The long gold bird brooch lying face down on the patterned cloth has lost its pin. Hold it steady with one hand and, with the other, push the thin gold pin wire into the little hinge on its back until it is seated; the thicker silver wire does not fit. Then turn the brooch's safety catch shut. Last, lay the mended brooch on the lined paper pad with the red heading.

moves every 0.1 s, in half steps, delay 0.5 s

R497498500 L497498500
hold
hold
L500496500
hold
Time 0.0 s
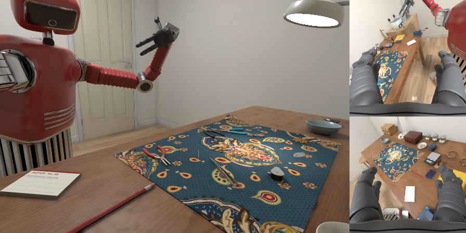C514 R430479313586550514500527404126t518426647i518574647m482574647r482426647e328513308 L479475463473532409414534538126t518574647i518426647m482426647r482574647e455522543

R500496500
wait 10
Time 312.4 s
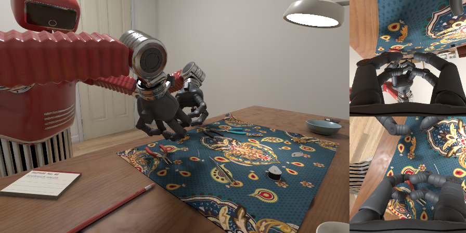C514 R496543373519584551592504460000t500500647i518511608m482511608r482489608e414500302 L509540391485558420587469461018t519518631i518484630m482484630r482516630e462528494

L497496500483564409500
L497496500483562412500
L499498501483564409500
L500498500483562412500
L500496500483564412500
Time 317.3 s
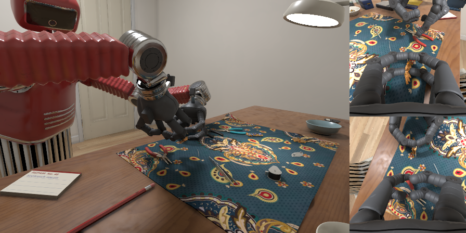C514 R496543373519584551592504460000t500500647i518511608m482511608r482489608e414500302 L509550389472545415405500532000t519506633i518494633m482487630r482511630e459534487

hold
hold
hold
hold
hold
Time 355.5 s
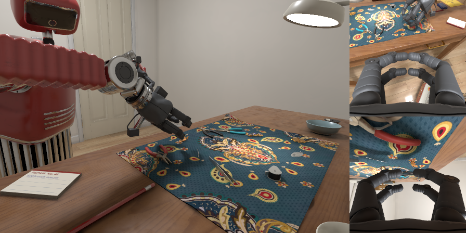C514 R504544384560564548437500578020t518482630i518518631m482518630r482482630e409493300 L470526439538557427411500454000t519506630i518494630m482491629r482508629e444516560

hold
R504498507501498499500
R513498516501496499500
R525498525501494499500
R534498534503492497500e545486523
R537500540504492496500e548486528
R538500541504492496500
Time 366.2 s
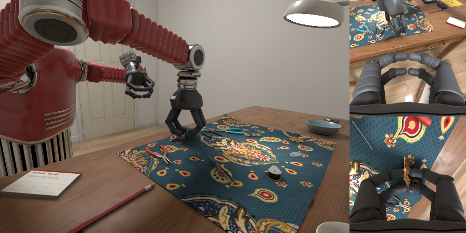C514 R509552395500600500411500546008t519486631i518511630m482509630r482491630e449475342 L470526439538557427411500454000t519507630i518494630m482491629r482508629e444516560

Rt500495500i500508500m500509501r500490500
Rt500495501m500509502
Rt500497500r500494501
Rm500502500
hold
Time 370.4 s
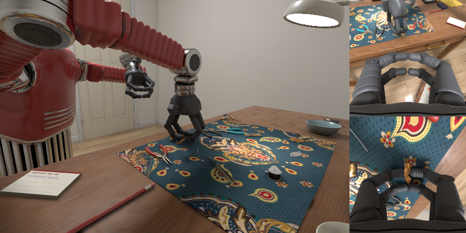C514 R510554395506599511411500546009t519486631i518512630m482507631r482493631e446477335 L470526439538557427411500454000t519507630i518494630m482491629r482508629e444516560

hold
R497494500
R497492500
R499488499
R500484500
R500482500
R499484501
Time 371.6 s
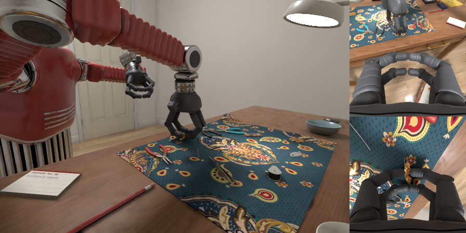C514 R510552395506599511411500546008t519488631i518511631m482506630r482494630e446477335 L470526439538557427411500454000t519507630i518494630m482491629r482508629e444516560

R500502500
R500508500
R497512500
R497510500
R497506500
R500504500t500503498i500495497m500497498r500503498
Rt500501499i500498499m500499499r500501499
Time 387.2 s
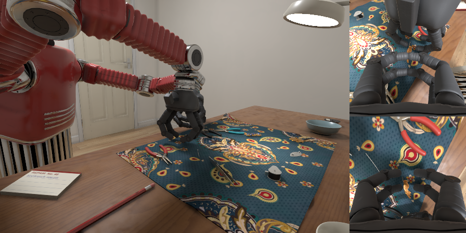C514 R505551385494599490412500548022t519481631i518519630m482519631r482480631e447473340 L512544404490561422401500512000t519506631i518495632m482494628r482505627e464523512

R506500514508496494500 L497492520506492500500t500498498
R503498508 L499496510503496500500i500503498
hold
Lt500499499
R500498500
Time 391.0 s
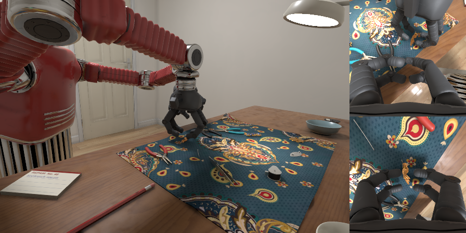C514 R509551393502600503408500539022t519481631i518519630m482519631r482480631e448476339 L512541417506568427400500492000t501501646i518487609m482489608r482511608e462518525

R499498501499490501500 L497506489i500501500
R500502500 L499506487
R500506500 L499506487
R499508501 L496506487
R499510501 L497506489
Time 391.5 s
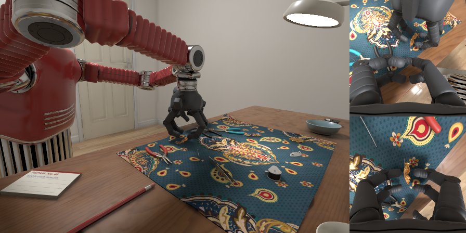C514 R510552394501600502405501532022t519481631i518519630m482519631r482480631e448476339 L512543415505569428400500492000t500501646i518488608m482489608r482511608e463518523

L497506489
R499502499 L497506489
Rt500504499i500497500m500497500r500504499 L497504489
Rt500505499i500496500m500495500r500505499 L497502492503500500500
Rt500505500i500496500r500505500 L499502493
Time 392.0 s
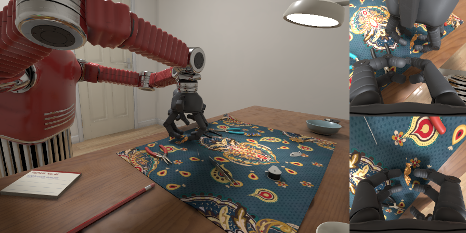C514 R510554394500600502404500528022t519481631i518519630m482519631r482480631e449478340 L512545411506569428400500492000t500500646i518489608m482489608r482511608e463519520

Rt500503500i500496500m500495500r500505500
Rt500502500i500496500m500495500r500505500 L499502493
Rt500503500i500496500m500495500r500505500 L499506487
Rt500503500i500496500m500495500r500505500 L499510482
Rt500499500i500500501m500495500r500505500 L500510483
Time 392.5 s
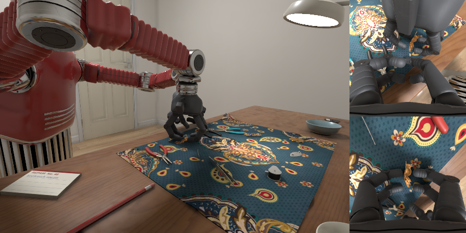C514 R510555394500600502404500528017t519484630i518517630m482517631r482483630e449478340 L512547409505569428400500493000t500500646i518489608m482489608r482511608e463520518

R499498501m500499500r500505500 L500508486
Rt500502499i500497498m500497498r500503498 L499506490
Rt500504498i500494497m500494496r500505496 L499506493
L500506497
Rt500504498 L500506500
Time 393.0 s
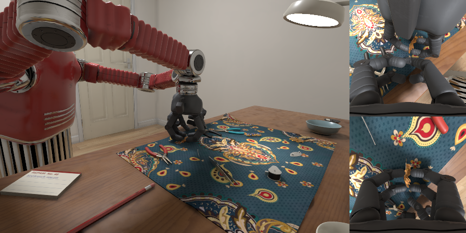C514 R510555394500600502404500528009t519488631i518513631m482510631r482490631e449478340 L512549406505570429400500492000t500500646i518489608m482489608r482511608e464520516

L499506501
Lt500501501
hold
hold
L500506500500500500500
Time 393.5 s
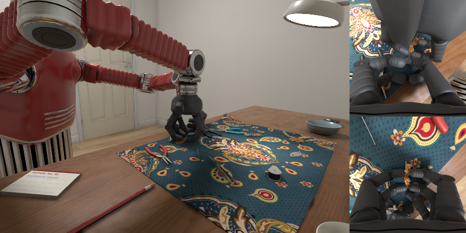C514 R510555394500600502404500528008t519488630i518512630m482509631r482491631e449478340 L512551404505570428400500492000t500500646i518489608m482489608r482511608e464521514

Lt499502501
hold
hold
L500504500
L500502500t498503501
R499496499
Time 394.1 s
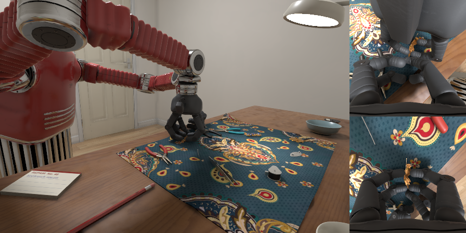C514 R510555394500600502404500528008t519488630i518512630m482509631r482491631e449478340 L512551404506569428400500492000t501499646i518489608m482489608r482511608e464521514

R499492499 Lt498503501
R500490500 Lt499500500
R499490501 Lt499498499
R499492501e499490504 Lt499503500
R500490500 Lt499501500
R500490500 Lt499504501
R499490499 Lt499500499
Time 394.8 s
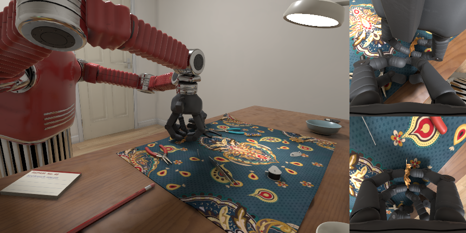C514 R510554394500600502404500528008t519488630i518512631m482509631r482491631e449478340 L512551404506569428400500492000t500500647i518489608m482489608r482511608e464521514

Lt499504501
Lt499500499
Lt500503500
Lt500500499
Lt500505501
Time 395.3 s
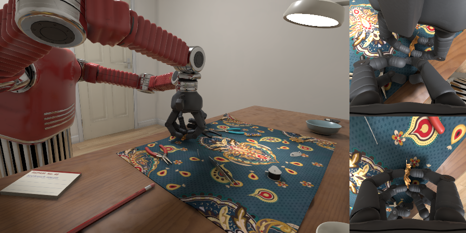C514 R510552394500600502404500528008t519488630i518512631m482509631r482491631e449476340 L512551404506569428400500492000t500500647i518489608m482489608r482511608e464521514

Lt499505501
Lt499506501
hold
L497500500t499504501
R497494494
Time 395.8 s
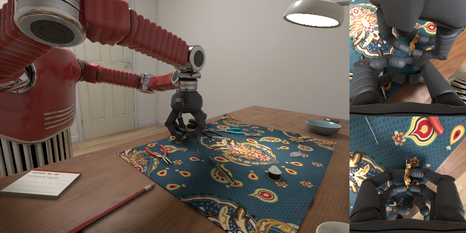C514 R510552394500600502404500528008t519488630i518512631m482509631r482491631e449476340 L512552404506569428400500492000t501501646i518489608m482489608r482511608e464521514

R494492489
R492488483
R487488479 Lt499504501
R486484475
R483480472
R484480476 Lt499504502
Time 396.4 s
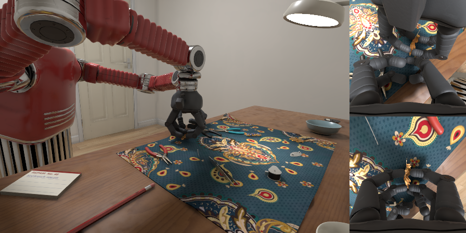C514 R509552393500600502404500528008t519488630i518512631m482509631r482491631e448476339 L512552404506569428400500492000t501503646i518489608m482489608r482511608e464521514

R487484482 Lt499504502
R490490490 Lt499505502
Ri500493497
Lt499506502
hold
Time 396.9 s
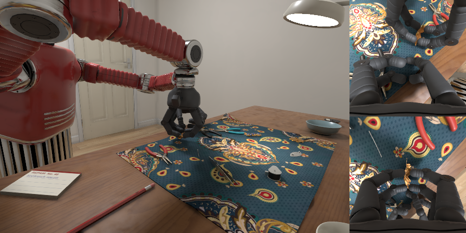C514 R506548387500600502404500528008t519488630i518512631m482509631r482491631e444474333 L512551404506569428400500492000t500504646i518489608m482489608r482511608e464521514

hold
R494496494 L496492504t500507502
R487496487 L496480510
R475492477 L493464518
R462490470 L489454528500498500500t500494499
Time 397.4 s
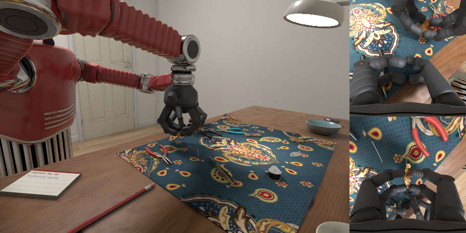C514 R505547385500600502404500528008t519488630i518512631m482509631r482491631e442474332 L512551404506569428400500492000t500504646i518489608m482489608r482511608e464521514

R449490458 L477454545497490500500t500490499
R439490448 L466458559496482499500
R429492443500502500500 L456460569493478499500t500495499
R425492442500504500500e429504441 L452460571493478499500
R424496443500506500500e426516441 L452462574493478499500
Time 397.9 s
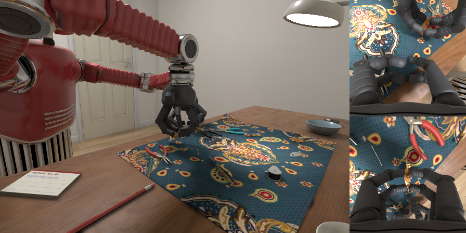C514 R501546382500600502404500528008t519488630i518512631m482509631r482491631e438474327 L511547406506569428400500492006t500511648i518489608m482489608r482511608e464519517

R424496446500506500500e428540439 L452462574493478499500t500499500
R422498445499506501500 L455464568493478499500
R426498443499506501500 L460468559496480499500
R425496445499506501500 L469476545497486500500
R426498446500506503500 L482484527497492500500
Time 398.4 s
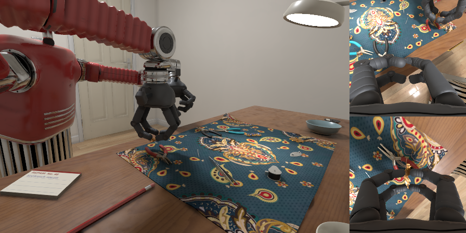C514 R485545368501600502405500530008t519488630i518512631m482509631r482491631e421476311 L502537423519566427403501476000t500501647i518489608m482489608r482511608e457516540

R425498445500506500500 L490492513
R425498445500506500500i500493495r500505498 L496496504
R429498449499506501500
R439500456
R449502463499502501500
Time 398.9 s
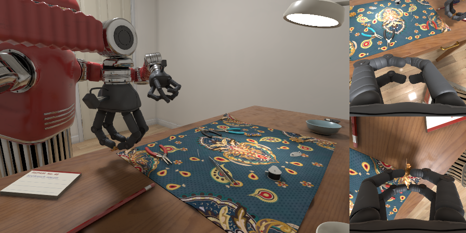C514 R466545354501600502406501535008t519488630i518512631m482509631r482491631e401488298 L493529438532562428408500460000t500500647i518489608m482489608r482511608e448513555

R456506467
R460508469
R463508472e456530501
R472504480e465520501
R480502486e476512501
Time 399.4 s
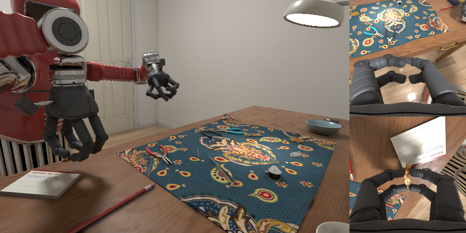C514 R448545341501600502408500539008t519488630i518512630m482509631r482491631e381504293 L493529439532562428409500459000t500500647i518489608m482489608r482511608e448513556

R492500494
hold
hold
hold
hold
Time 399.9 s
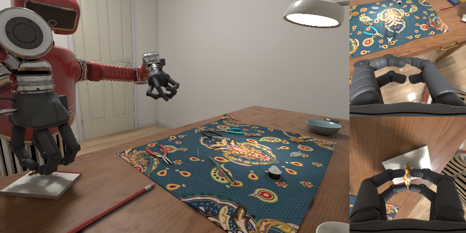C514 R439548334501600501408500540008t519488630i518512630m482509631r482491631e370512294 L492529439532562428409500459000t500500647i518489608m482489608r482511608e448513556

R499502499
R499506499
R500512500
R499514501
R497512500
R497510500
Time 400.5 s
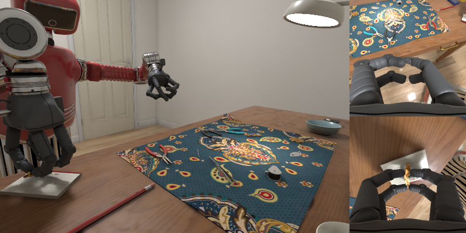C514 R439548334501600501408500540008t519488630i518512630m482509631r482491631e370512294 L493529439532562428409500459000t500500647i518489608m482489608r482511608e448513556

R500506500
R500504500
R500504500
hold
R497500500
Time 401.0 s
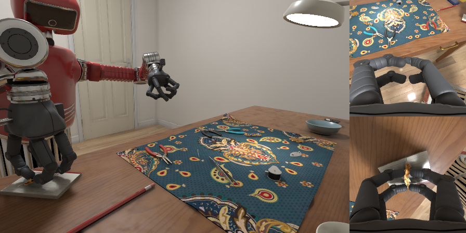C514 R439551333501600501408500540008t519488630i518512630m482509631r482491631e369513294 L493529439532562428409500459000t500500647i518489608m482489608r482511608e448513556

hold
hold
hold
Rt500502499i500497498m500497499r500502499
Rt500500501i500499500m500499500r500501500
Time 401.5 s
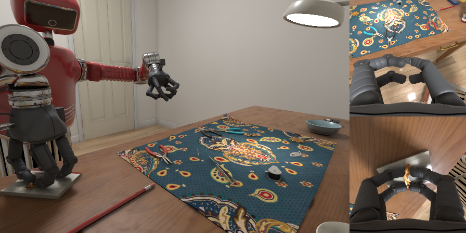C514 R439553334501600501408500540008t519488630i518512630m482509631r482491631e369513294 L493529439532562428409500459000t500500647i518489608m482489608r482511608e448513556

Rt500499500i500501500m500501500r500499500
hold
Rt500498500i500502500m500502500r500498500
Rt500498500i500502500m500502500r500498500
Rt500495500i500505500m500507500r500493500
Rt500493500i500508501m500510500r500491500
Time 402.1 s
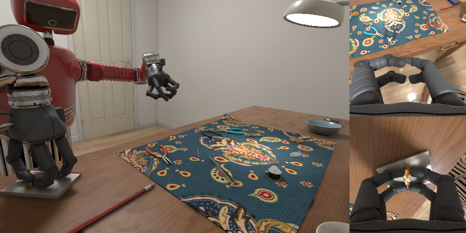C514 R439553334501600501408500540009t519487631i518512630m482509631r482491631e369513294 L493529439532562428409500459000t500500647i518489608m482489608r482511608e448513556

Rt500495500i500506501
Rt500498500i500503500r500495499
Rm500502499
hold
hold
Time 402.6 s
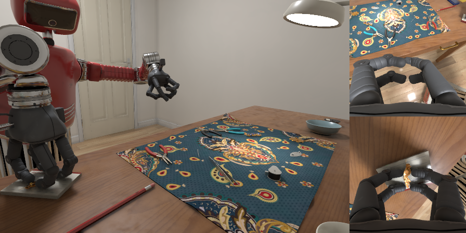C514 R439553334501600501408500540019t519482631i518517630m482515631r482485631e369513294 L493529439532562428409500459000t500500647i518489608m482489608r482511608e448513556

hold
R500494500
R500490500
R499484501
R497480500
R497478500
R500478500
R500482500
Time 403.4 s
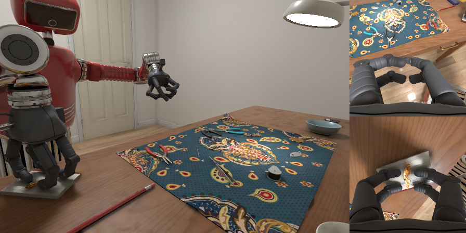C514 R439553334501600501408500540024t519480631i518520630m482520630r482480630e369513294 L493529439532562428409500459000t500500647i518489608m482489608r482511608e448513556

hold
R497494500
hold
hold
hold
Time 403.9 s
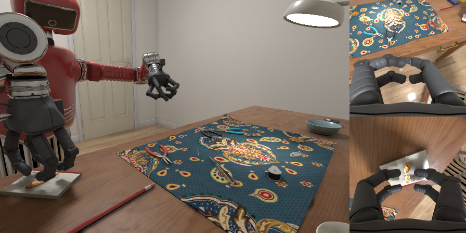C514 R439548334501600501408500540024t519480631i518520630m482520630r482480630e370512294 L493529439532562428409500459000t500500647i518489608m482489608r482511608e448513556

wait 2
Re494488497
hold
Re496484499
hold
Re494484500 Le500500503
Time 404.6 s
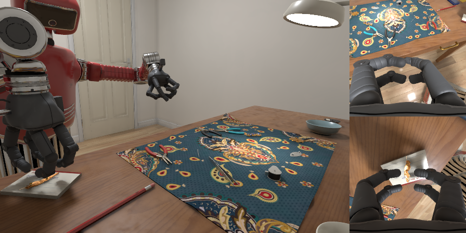C514 R439548334501600501408500540024t519480631i518520630m482520630r482480630e370512294 L493529439532562428409500459000t500500647i518489608m482489608r482511608e448513556

hold
Re494484500 Le500500503
hold
Re496484501
R500498500
